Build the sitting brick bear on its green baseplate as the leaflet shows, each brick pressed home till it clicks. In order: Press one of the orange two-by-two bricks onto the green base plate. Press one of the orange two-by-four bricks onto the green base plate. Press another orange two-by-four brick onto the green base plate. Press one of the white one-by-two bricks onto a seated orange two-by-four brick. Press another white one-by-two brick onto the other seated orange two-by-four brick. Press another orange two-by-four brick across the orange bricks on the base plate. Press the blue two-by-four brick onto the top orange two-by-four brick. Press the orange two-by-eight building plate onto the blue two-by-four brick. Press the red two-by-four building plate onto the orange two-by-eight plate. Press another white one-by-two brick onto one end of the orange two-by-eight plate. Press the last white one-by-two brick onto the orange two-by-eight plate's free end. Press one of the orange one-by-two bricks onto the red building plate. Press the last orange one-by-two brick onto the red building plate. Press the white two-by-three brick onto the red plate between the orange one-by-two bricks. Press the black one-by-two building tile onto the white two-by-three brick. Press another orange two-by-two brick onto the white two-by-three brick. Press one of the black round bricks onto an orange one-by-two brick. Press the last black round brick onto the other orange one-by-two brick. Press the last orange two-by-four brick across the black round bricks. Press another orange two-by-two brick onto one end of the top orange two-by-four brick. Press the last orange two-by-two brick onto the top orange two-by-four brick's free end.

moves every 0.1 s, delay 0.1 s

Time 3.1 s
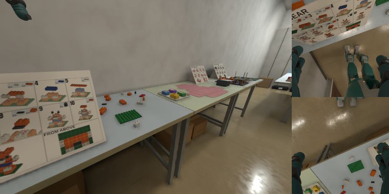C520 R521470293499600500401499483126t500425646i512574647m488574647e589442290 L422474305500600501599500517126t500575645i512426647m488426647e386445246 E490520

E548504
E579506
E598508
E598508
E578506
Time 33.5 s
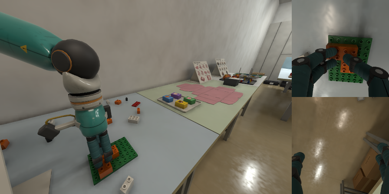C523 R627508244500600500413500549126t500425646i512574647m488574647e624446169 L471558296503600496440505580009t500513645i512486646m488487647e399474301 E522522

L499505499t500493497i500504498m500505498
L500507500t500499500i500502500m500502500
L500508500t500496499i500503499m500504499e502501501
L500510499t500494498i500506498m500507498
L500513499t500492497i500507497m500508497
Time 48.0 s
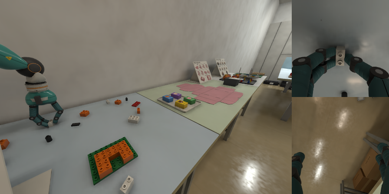C523 R627508244500600500413500549126t500425646i512574647m488574647e624446169 L393565342497600498586504550010t500514645i512486646m488487647e377465284 E522522

Lt500468480i500525487m500526487
hold
hold
L503486498500501500500
L509473495500503500500m500526487
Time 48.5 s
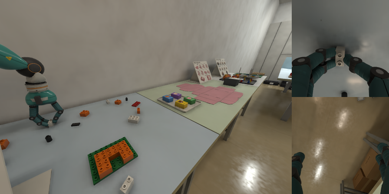C523 R627508244500600500413500549126t500425646i512574647m488574647e624445169 L394563342497600498587504550009t500513644i512486646m488487646e377464283 E522522

L523477486500509500500
L537490476500514500500
L544496472500519500500
L546497471499522500500
L546498471499524500500
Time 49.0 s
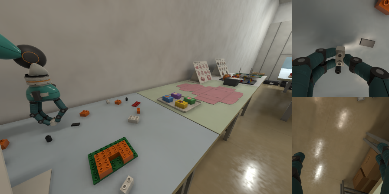C523 R627508244500600500413500549126t500425646i512574647m488574647e624446169 L412556330496600500597504523009t500513644i512486646m488487646e375459280 E522522

L546498472500526500500
L546497471500528500500e510501511
L545497471500528500500
L545498472500528500500
L545499470500529500500
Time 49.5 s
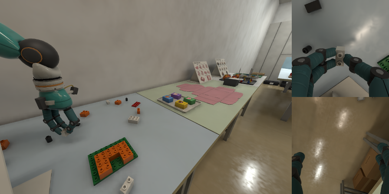C523 R627508244500600500413500549126t500425646i512574647m488574647e624446169 L437555315495600503596505472009t500513644i512486646m488487646e380461286 E522522

L545497471500528500500
L545497471500527500500
L545498472499525500500e529512525
L544498472499522499500e534513524
L541498474500519499500t500470482i500525487m500526486e535512522
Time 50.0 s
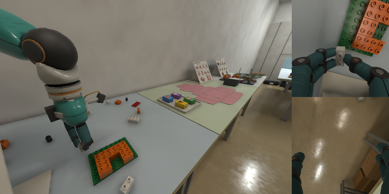C523 R627508244500600500413500549126t500425646i512574647m488574647e624446169 L462553299497600505571505430009t500513644i512486646m488487646e394468298 E522522

L537499477501515500500
L526507482500510500500
L516512489500505500500
L507509495
L502503499
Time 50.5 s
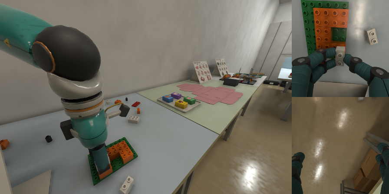C523 R627508244500600500413500549126t500425646i512574647m488574647e624446169 L474556291498600506558506419009t500513644i512487646m488487646e407474305 E522522

L500500500500500499500
hold
hold
L500501501500500502500
L500503501500500504500
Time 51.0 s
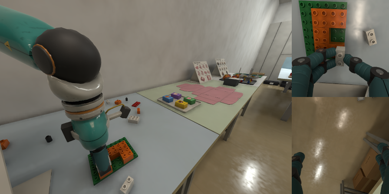C523 R627508244500600500413500549126t500425646i512574647m488574647e624446169 L474556291497600506558506419009t500513644i512487646m488487646e407475305 E522522

L500505501
L500505500
hold
hold
hold
L500500500
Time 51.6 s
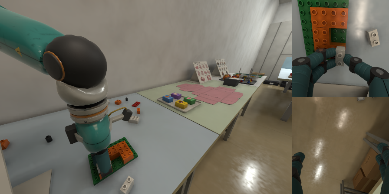C523 R627508244500600500413500549126t500425646i512574647m488574647e624446169 L474558291495600506558508419009t500513644i512486646m488487646e409476306 E522522

L500499500
L501499500501501500500
L501499499
L500501499
L500502500
L500502500
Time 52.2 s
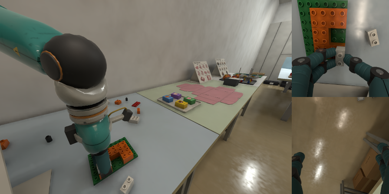C523 R627508244500600500413500549126t500425646i512574647m488574647e624446169 L474558291495600507558509419009t500513644i512487646m488487646e409476306 E522522

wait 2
L500503500
L500505500
L500506500
L500506500
hold
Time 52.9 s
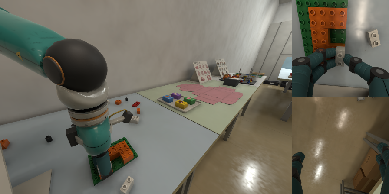C523 R627508244500600500413500549126t500425646i512574647m488574647e624446170 L475559291495600507558509419009t500512644i512486646m488487646e409477306 E522522

hold
L500502500t500471483i500526487m500527486
L500500500t500478488i500520491m500521490
Lt500492497i500507498m500507498
Lt500501500i500499500m500499500
Lt500502500i500498500m500498500
Lt500503500i500497500m500497500
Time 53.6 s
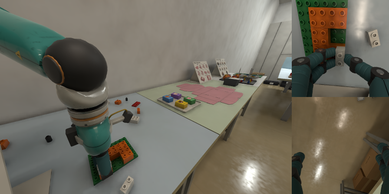C523 R627508244500600500413500549126t500425646i512574647m488574647e624446169 L475559291495600507558509419012t500514645i512485646m488485647e409477306 E522522

Lt500503500i500497500m500497500
Lt500505500i500496500m500496500
hold
Lt500503501
hold
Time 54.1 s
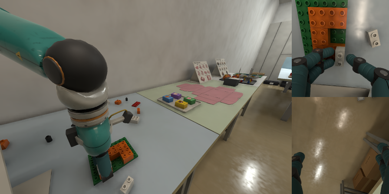C523 R627508244500600500413500549126t500425646i512574647m488574647e624446169 L474559291495600507558509419023t500520645i512480646m488480647e409477306 E522522

L499497500
L497485502t500501500
L491473505t500504500i500496500m500496500
L476474513t500513500i500488500m500487500
L461482521499499500500t500520500i500480500m500480500
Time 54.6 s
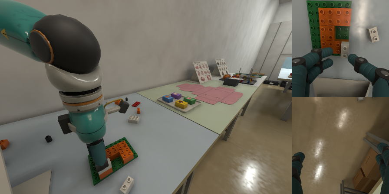C523 R627508244500600500413500549126t500425646i512574647m488574647e624446169 L469550294495600507558509419033t500526646i512475647m488476647e402469303 E522522

L454487524498499499500t500525500i500475500m500475500
L452489525t500526500i500473500m500473500e457473467
L452489525499500499500t500527500i500473500m500473500
L453489525498500499500t500524500i500477500m500473499
L453489526t500514500i500485500
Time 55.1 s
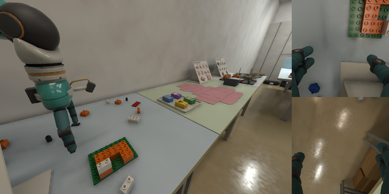C523 R627508244500600500413500549126t500425646i512574647m488574647e624446169 L444543307497600504558505419114t500566646i512436647m488435647e379456285 E522522

L452489526499500499500t500507500i500490499
L452489526499500499500t500504499m500498500
L452489525499500499500
L453489525499501499500
L453489525499501500500
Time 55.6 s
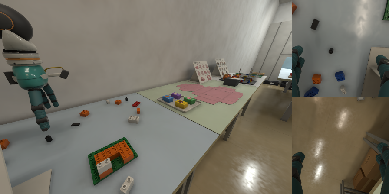C523 R627508244500600500413500549126t500425646i512574647m488574647e624446169 L418537321500600502558502419126t500575645i512426646m488426647e371449270 E522522

L456490523499500500500
L460491521499500500500
L467492517
L476494513500500500500
L487497507
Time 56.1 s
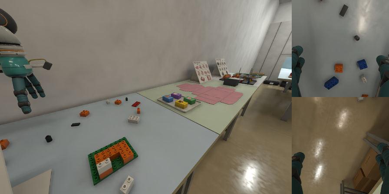C523 R627508244500600500413500549126t500425646i512574647m488574647e624446169 L399533330500600500558500419126t500575645i512426646m488426647e369448267 E522522

hold
hold
hold
B497502503
B490508511
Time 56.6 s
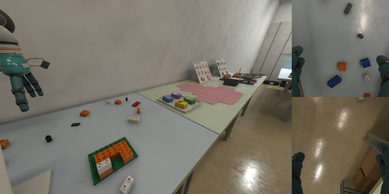C523 R627508244500600500413500549126t500425646i512574647m488574647e624446169 L397532332500600500558500419126t500575645i512426646m488426647e369448267 E521522

B480515523
B469522534
B462527541
B459529544
B459528544
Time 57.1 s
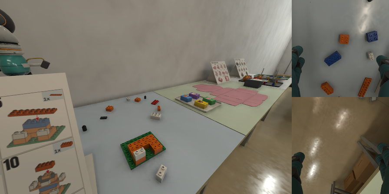C523 R627508244500600500413500549126t500425646i512574647m488574647e625446169 L397533332500600500558500419126t500575645i512426646m488426647e369448267 E522522

B463525540
B471521533
B480514523
B491506510
hold
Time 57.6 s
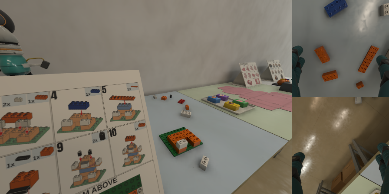C523 R627508244501600500413500549126t500425646i512574647m488574647e625446170 L397533332501600501558500419126t500575645i512426646m488426647e370448268 E522522

hold
hold
hold
hold
hold
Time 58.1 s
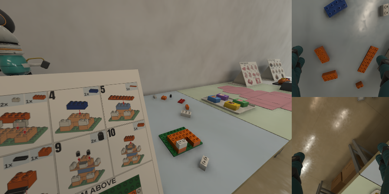C523 R627508244500600500413500549126t500425646i512574647m488574647e625446169 L397533332500600500558500419126t500575645i512426646m488426647e369448267 E522522

hold
hold
hold
L509505495500498500500t500497500i500503500m500503500
L519511490500495500500t500495502i500504501m500504501
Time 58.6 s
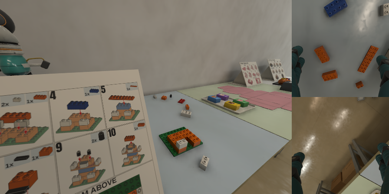C523 R627508244500600500413500549126t500425646i512574647m488574647e624446169 L399533331500600500559500419126t500574645i512427647m488427647e369448267 E522522

L530515488500493501500t500483505i500513504m500513504
L537517489501492501500t500496500i500504500m500504500
L541518489501491500500i500502499
L541519488501491500500t500504497i500499498m500499498
L541519488501491501500t500500499i500502499m500501499
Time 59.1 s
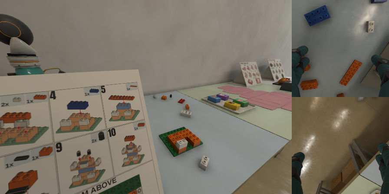C523 R627508244500600500413500549126t500425646i512574647m488574647e624446169 L416542325499600501570502428116t500567647i512434647m488434648e371451272 E522522

L540519489501491501500t500497499i500503499m500503499
L536518490500492501500t500495499i500504499m500503499
L530517492500494500500t500496500i500504500m500504500
L520517495500496500500t500497500i500505500m500505500e512510515
L510517497t500497500m500505500
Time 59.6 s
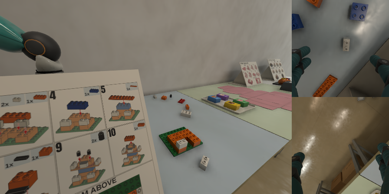C523 R627508244500600500413500549126t500425646i512574647m488574647e624446169 L435553320497600502579503439105t500562646i512440647m488439647e379460285 E522522

L504511499
Lt500497500
Lt500496501i500505501m500504501
Lt500499500i500504500m500503500
Lt500491500i500511500m500511500
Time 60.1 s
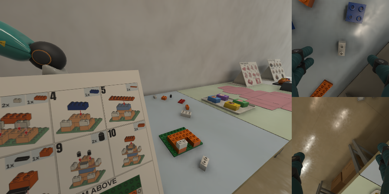C523 R627508244500600500413500549126t500425646i512574647m488574647e624446169 L436556320497600502579503439096t500558646i512445647m488445647e380462287 E522522

Lt500490500i500511500m500511500
Lt500491500i500512500m500511500
Lt500494500i500512500m500511500
Lt500495500i500512500m500512500
Lt500494500i500512500m500512500
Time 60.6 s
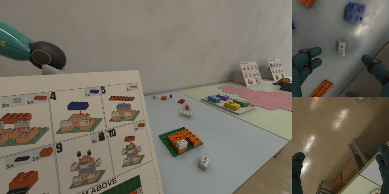C523 R627508244500600500413500549126t500425646i512574647m488574647e624446169 L436556320497600502579503439067t500546646i512463647m488461647e380462287 E522522

Lt500492500i500512500m500512500
Lt500491500i500511500m500512500
Lt500488500i500506500m500506500
Lt500488500i500504500m500505500
Lt500491500m500502500
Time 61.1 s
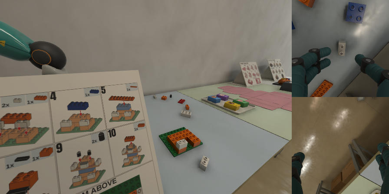C523 R627508244500600500413500549126t500425646i512574647m488574647e624446169 L436556320497600502579503439038t500531646i512476647m488475647e380462287 E522522

Lt500489497i500511497m500511497
Lt500496500i500501500m500501500
Lt500492498i500505499m500505499
Lt500500501i500496501m500496501
hold
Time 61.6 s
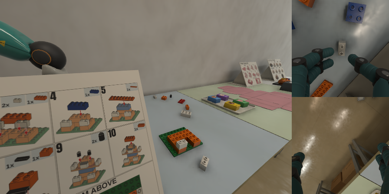C523 R627508244500600500413500549126t500425646i512574647m488574647e624446169 L436556320497600502579503439023t500521645i512481646m488481646e380462287 E522522

Lt500503501
hold
L500502500
L501510501
L502519501
L502521501
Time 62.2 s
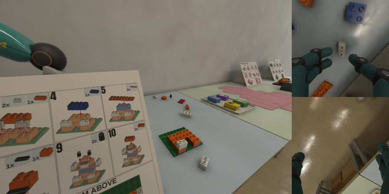C523 R627508244500600500413500549126t500425646i512574647m488574647e624446169 L436559320497600502579504439028t500524645i512478646m488478647e381464288 E522522

L501517500
L500510500
hold
L500500500
Lt500496500i500504500m500504500
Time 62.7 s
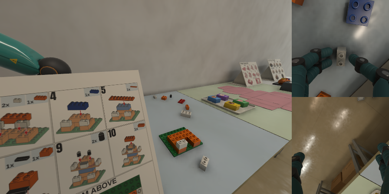C523 R627508244500600500413500549126t500425646i512574647m488574647e624446169 L437565320497600502579503439028t500524645i512478646m488477647e382467289 E522522

Lt500495500i500505500m500505500
Lt500495500m500505500
Lt500495500i500505500m500505500
Lt500495500i500505500m500505500
Lt500495500i500505500m500505500
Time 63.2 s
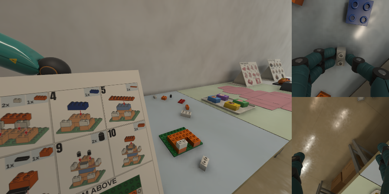C523 R627508244500600500413500549126t500425646i512574647m488574647e624446169 L437565320497600502579503439014t500516646i512485647m488484647e382467289 E522522

Lt500497500i500505500m500505500
Lt500494497i500505498m500505498
Lt500481491i500514494m500514494
Lt500470482i500522488m500523488
Lt500468480i500524487m500525487
Li500525487m500525487
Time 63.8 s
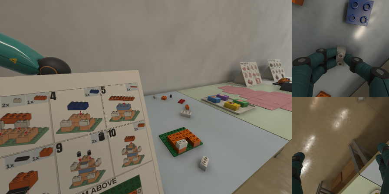C523 R627508244500600500413500549126t500425646i512574647m488574647e624446169 L437565320497600502579503439009t500513645i512487646m488487646e382467289 E522522

Lt500469481
hold
hold
L501485501
L505470502
L519470508501502500500
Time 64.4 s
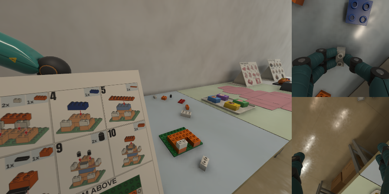C523 R627508244500600500413500549126t500425646i512574647m488574647e624446169 L437560320497600502579504439009t500513644i512487646m488487646e381464288 E522522

L535478516501504500500
L545488521500505500500
L549496522500506500500e538510529
L548500521500506501500
L548500521501506501500
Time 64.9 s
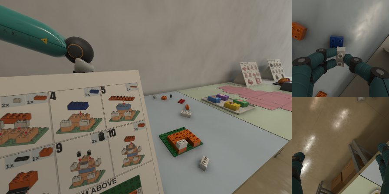C523 R627508244500600500413500549126t500425646i512574647m488574647e624446169 L458552329497600503574504433009t500513644i512487646m488487646e398468301 E522522

L550499520501507500500
L551500517501508500500
L552500512501508500500
L553500506501508500500
L553500499501508500500
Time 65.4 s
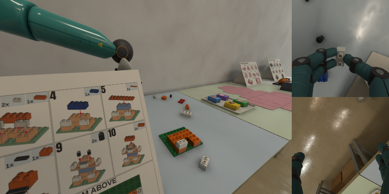C523 R627508244500600500413500549126t500425646i512574647m488574647e624446169 L486552338497600504564505423009t500513644i512487646m488487646e423474310 E522522

L553500494502508500500
L551500488502508499500
L550500482501508499500
L548500478501507500500
L547500475501507500500
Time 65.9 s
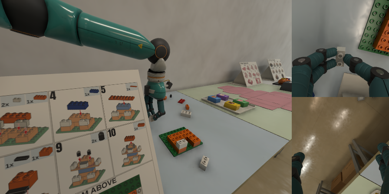C523 R627508244500600500413500549126t500425646i512574647m488574647e624446169 L514552332498600506552506415009t500513644i512487646m488487646e447477311 E522522

L547500473501506500500
L546500473501505499500
L543500476500505499500t500470482m500526487
L537502479500504500500
L527507484501503500500
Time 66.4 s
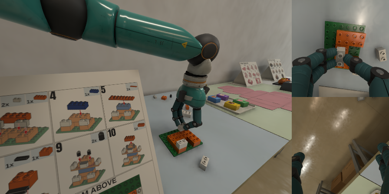C523 R627508244500600500413500549126t500425646i512574647m488574647e624446169 L539552318499600507542507410009t500513644i512487646m488487646e468479305 E522522

L516512490
L507510496
hold
hold
hold
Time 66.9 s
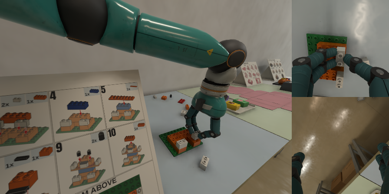C523 R627508244500600500413500549126t500425646i512574647m488574647e624446169 L545556315499600508541508409009t500513644i512487646m488487646e473481303 E522522

L500502499498500501500
L500503498497500502500
L500505499
L500505500
hold
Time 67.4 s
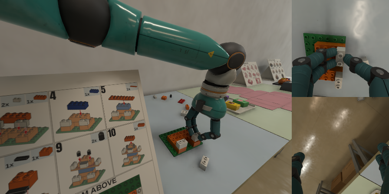C523 R627508244500600500413500549126t500425646i512574647m488574647e624446169 L545557314497600505541506409009t500513644i512487646m488487646e474482302 E522522

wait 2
L500503500
L500505500
L500506500
L500506500
hold
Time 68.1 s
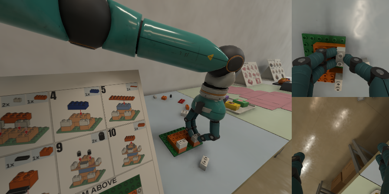C523 R627508244500600500413500549126t500425646i512574647m488574647e624446169 L545558314497600505541506409009t500513644i512487646m488487646e474483302 E522522

hold
L500507500
L499509500
hold
hold
L499504500
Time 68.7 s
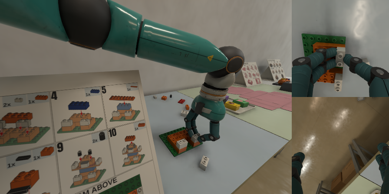C523 R627508244500600500413500549126t500425646i512574647m488574647e625446170 L545559315497600506541506409008t500513644i512487646m488487646e474483302 E522522

L499501500t500476487i500519491m500519491
L500500500t500491497i500507498m500507498
Lt500501500i500499500m500499500
Lt500502500i500498500m500498500
Lt500502500i500498500m500498500
